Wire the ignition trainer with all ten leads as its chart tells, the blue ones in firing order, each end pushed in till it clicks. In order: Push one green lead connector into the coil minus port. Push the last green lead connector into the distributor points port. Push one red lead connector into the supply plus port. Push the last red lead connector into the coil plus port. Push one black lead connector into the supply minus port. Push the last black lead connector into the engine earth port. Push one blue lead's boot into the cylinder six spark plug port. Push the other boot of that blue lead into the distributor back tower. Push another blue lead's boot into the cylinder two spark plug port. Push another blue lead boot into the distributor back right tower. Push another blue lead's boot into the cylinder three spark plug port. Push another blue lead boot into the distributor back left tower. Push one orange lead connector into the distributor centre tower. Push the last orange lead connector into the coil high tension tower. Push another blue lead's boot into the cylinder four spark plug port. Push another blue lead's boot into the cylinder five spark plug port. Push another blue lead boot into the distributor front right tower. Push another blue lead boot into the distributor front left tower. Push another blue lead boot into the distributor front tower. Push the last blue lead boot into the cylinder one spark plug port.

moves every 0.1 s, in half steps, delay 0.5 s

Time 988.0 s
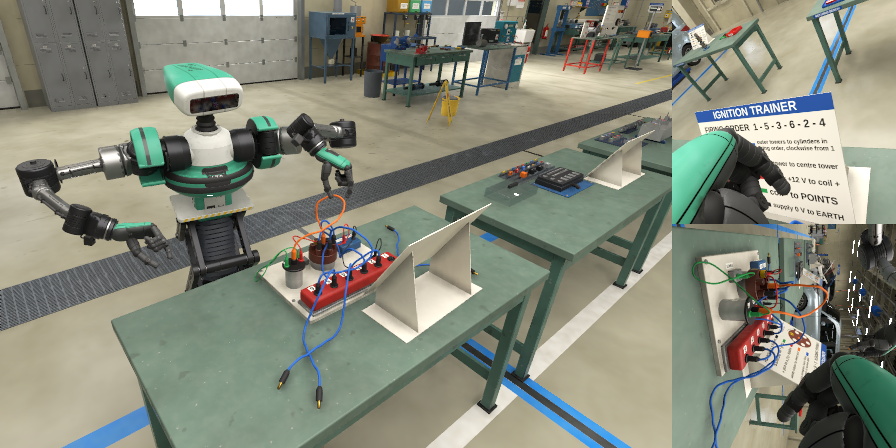C529 R381665485564564457563488577015t515526624i515569625m506543574r490540566l479539559e280632546 L503632524510597480404515524020t515478624i515429625m507456574r490459566l479461560e510615613

B499505446
B499504457
B499503469
B499502483
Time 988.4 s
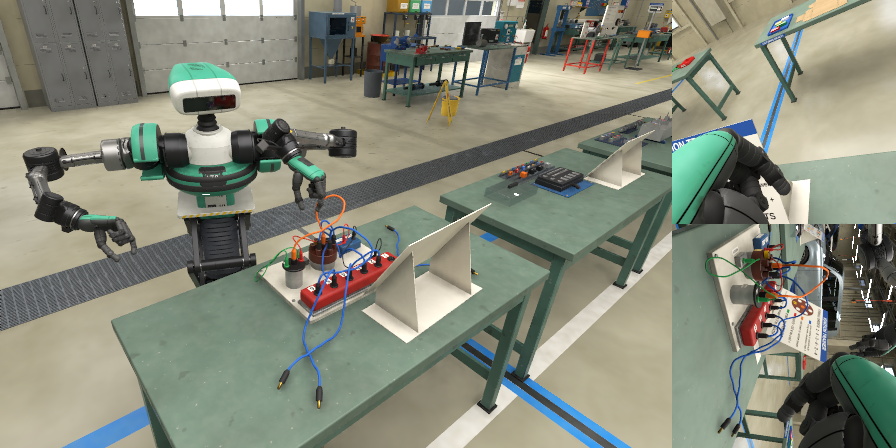C529 R354665492553564444578488561015t515526624i515569625m506543574r490540566l479539559e269632573 L482632503506597478412515544020t515478624i515429625m507456574r490459566l479461560e508615588

hold
hold
hold
hold
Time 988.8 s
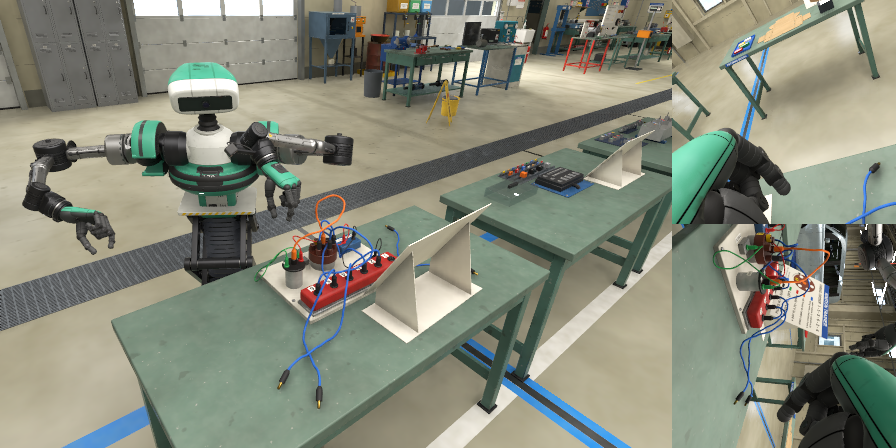C529 R340665498546564438585488551015t515526624i515569625m506543574r490540566l479539559e266632588 L468632493503597478418515555020t515478624i515429625m507456574r490459566l479461560e505615575

R500504500 L500504500e499516493
R500518500e501518498 L501518498e497550483
R501536498e499536497 L502536496e497582474
R501550498502500501500e499546497 L504552497502500501500e495602469
R499556497e499546497 L502558496e498592477
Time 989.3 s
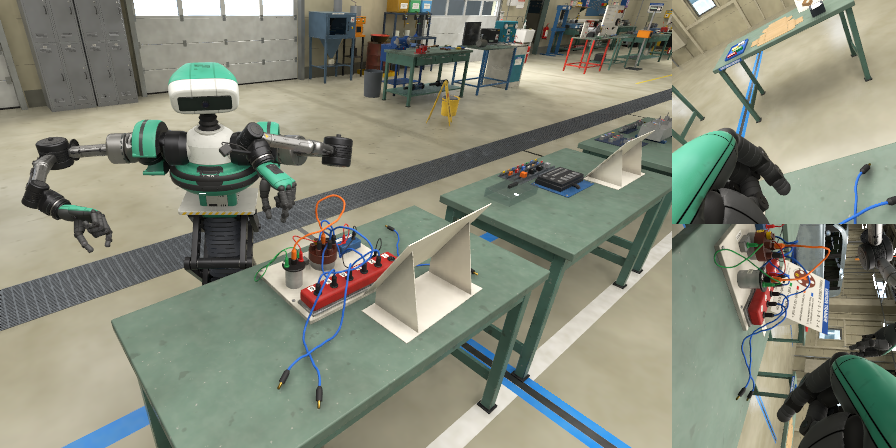C529 R338665499545564437586488549015t515526624i515569625m506543574r490540566l479539559e266632592 L466632492503597478419515556020t515478624i515429625m507456574r490459566l479461560e504615572

R500560500e499542497 L501560498e504566486
R499552502e499536497 L501550503e507544494
R501540503e498530499 L500540504e509534495
R499534502e498524499 L501534503e507528494
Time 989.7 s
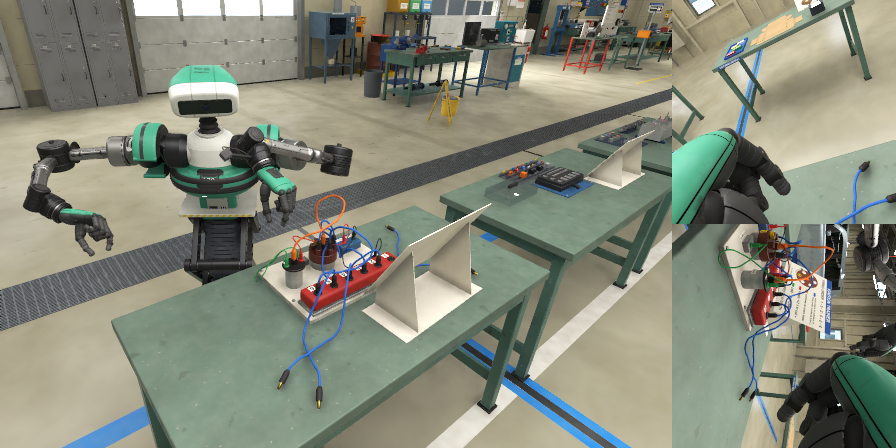C529 R338671499544564437586488549015t515526624i515569625m506543574r490540566l479539559e266638591 L466638492502597478419515557020t515478624i515429625m507456574r490459566l479461560e504630568

R499528502e499522502 L499526502e506528492
Re499514502 L498510504498500499500e502518492
R500498500498500499500 Le501504498
L501494503
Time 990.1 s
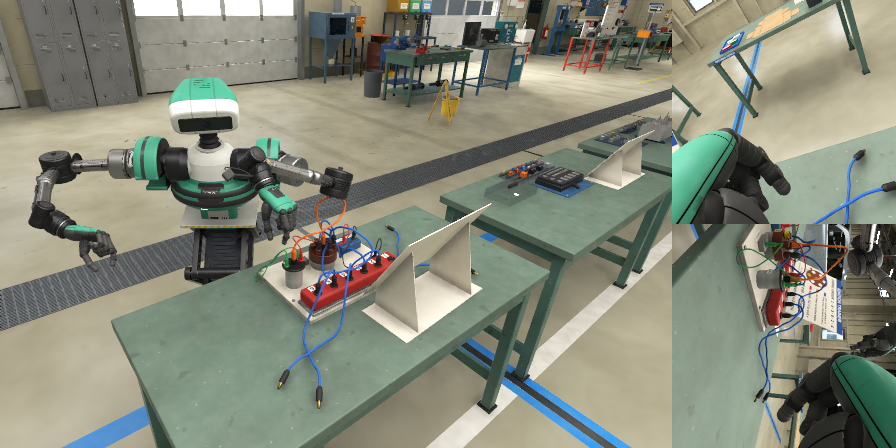C529 R338683499544564438586488549015t515526624i515569625m506543574r490540566l479539559e265646591 L466650491502598478419515557020t515478624i515429625m507456574r490459566l479461560e505642566

hold
hold
hold
L499502497e502486505
